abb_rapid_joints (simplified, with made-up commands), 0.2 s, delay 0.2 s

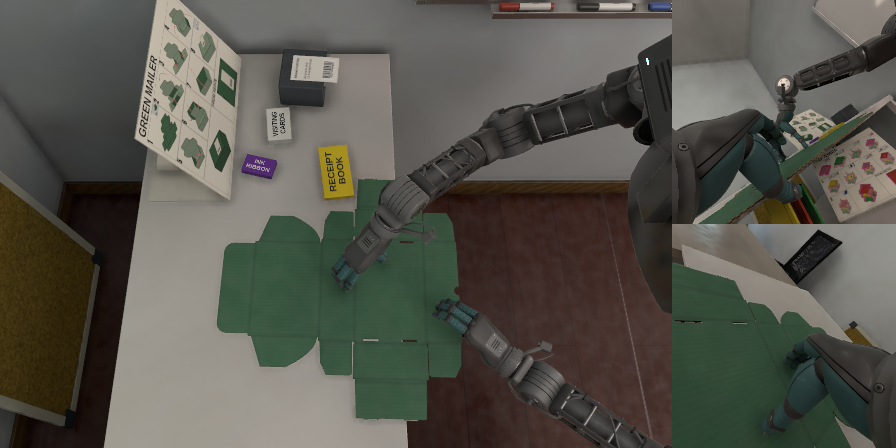R joints 42 13 -43 88 34 -73 6, 602 -1 804, 1 0 -100, 79 62 1, 85, tips 15 -3 125, 21 97 126, 4 97 125, -12 99 121. L joints -21 42 -24 125 30 7 -4, 420 99 800, 64 -52 -56, -44 34 -83, 65, tips 15 -8 125, 20 -87 125, 4 -89 125, -12 -88 122. Torso joints 247. Base. Camera 662 544 2147, 0 -44 -90, -100 0 0
T_ROB_R: MoveAbsJ [42.2,13.0,-43.0,87.8,34.0,-73.0,6.0], v10, fine, tool0;
T_ROB_R: g_MoveTo 85.0;
T_ROB_R: Set_thumb [15.0,-3.1,125.1];
T_ROB_R: Set_index [20.7,96.7,125.6];
T_ROB_R: Set_middle [4.3,96.9,125.0];
T_ROB_R: Set_ring [-12.2,98.6,121.2];
T_ROB_L: MoveAbsJ [-20.6,42.2,-23.8,124.7,30.4,7.3,-4.1], v10, fine, tool0;
T_ROB_L: g_MoveTo 65.0;
T_ROB_L: Set_thumb [15.0,-8.1,124.5];
T_ROB_L: Set_index [20.5,-87.0,125.2];
T_ROB_L: Set_middle [4.1,-89.3,125.2];
T_ROB_L: Set_ring [-12.4,-88.0,121.9];
Set_torso [247.0];
Set_base [0.0,0.0,0.0];

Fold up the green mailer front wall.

T_ROB_R: MoveAbsJ [41.3,12.9,-43.5,86.8,33.8,-71.3,5.2], v30, fine, tool0;
T_ROB_R: g_MoveTo 85.7;
T_ROB_R: Set_thumb [15.2,-3.7,125.1];
T_ROB_R: Set_index [20.7,97.1,125.6];
T_ROB_R: Set_middle [4.3,97.0,124.9];
T_ROB_R: Set_ring [-12.3,98.3,121.2];
T_ROB_L: MoveAbsJ [-18.3,42.4,-25.2,122.4,30.5,8.2,-3.3], v50, fine, tool0;
T_ROB_L: g_MoveTo 66.9;
T_ROB_L: Set_thumb [14.5,-4.3,124.1];
T_ROB_L: Set_index [21.5,-87.0,125.2];
T_ROB_L: Set_middle [4.1,-87.3,125.2];
T_ROB_L: Set_ring [-12.5,-87.3,121.9];
Set_base [0.1,0.0,0.0];
